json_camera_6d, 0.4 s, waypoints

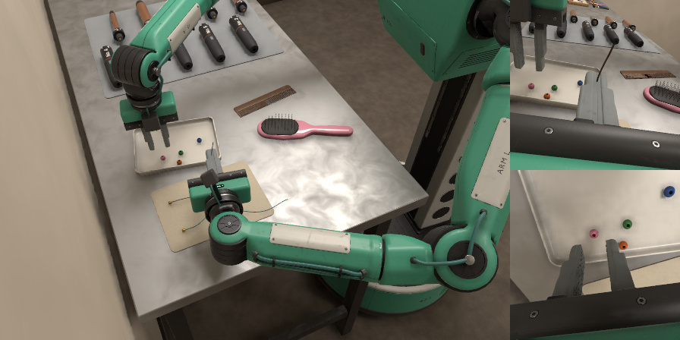R -217 -62 1012, 4 64 76, 97 -21 12, 24. L -88 -28 911, -22 -70 68, 97 -19 12, 0. Base. Camera 789, -3 -65 -76
{"right": {"position": [-0.217, -0.062, 1.012], "rotation": [-0.240, -0.735, 0.634, 0.970, -0.210, 0.123], "gripper": 0.024}, "left": {"position": [-0.088, -0.028, 0.911], "rotation": [-0.040, -0.690, -0.723, 0.975, -0.187, 0.124], "gripper": 0.000}, "base": [0.000, 0.000, 0.000]}

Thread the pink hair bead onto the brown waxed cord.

{"right": {"position": [-0.217, -0.046, 1.032], "rotation": [-0.207, -0.744, 0.635, 0.978, -0.180, 0.108], "gripper": 0.024}, "left": {"position": [-0.088, -0.028, 0.911], "rotation": [-0.039, -0.691, -0.722, 0.975, -0.186, 0.125], "gripper": 0.000}, "base": [0.000, 0.000, 0.000]}
